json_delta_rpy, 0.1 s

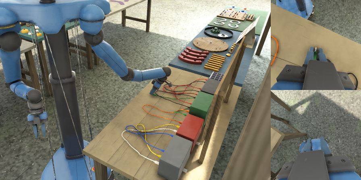R 310 -138 118, 40 0 -91, -1 -100 0, 30. L -66 652 30, -21 -34 -92, -85 53 0, 19. Base. Camera 1329 99 1079, -79 23 -57, 26 96 4

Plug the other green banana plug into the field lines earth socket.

{"left": {"position": {"x": 2.2, "y": 3.7, "z": -3.4}}}
